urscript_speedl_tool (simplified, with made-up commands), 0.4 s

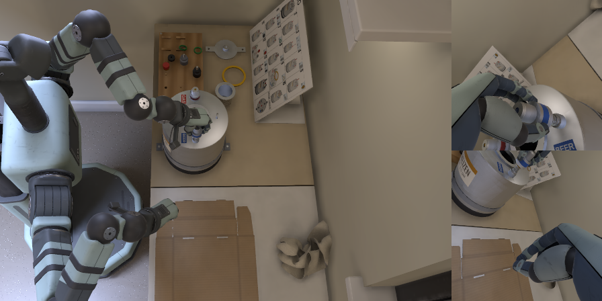R -60 1216 329, 0 100 0, 74 0 68, 0, tips 13 37 104, 14 46 105, 5 37 57, -8 35 50. L 25 1214 590, -1 100 3, -93 0 -37, 27, tips 13 -17 105, 20 -56 106, 5 -57 105, -8 -36 47. Base. Camera 2264, 8 91 40, 100 -9 0

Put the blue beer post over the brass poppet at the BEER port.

right: speedl(in_tool([0.000, 0.000, 0.000, 0.00, 0.00, 0.00]), a=5)
right: rq_move(254)
right: set_thumb([0.000, 0.000, 0.000])
right: set_index([0.000, 0.000, 0.000])
right: set_middle([0.000, 0.000, 0.000])
right: set_ring([0.000, 0.000, 0.000])
left: speedl(in_tool([0.000, 0.000, 0.022, 0.00, 0.00, 0.00]), a=5)
left: rq_move(218)
left: set_thumb([0.000, 0.000, 0.000])
left: set_index([0.000, 0.000, 0.000])
left: set_middle([0.000, 0.000, 0.000])
left: set_ring([0.000, 0.000, 0.000])
set_base([0.000, 0.000, 0.000])
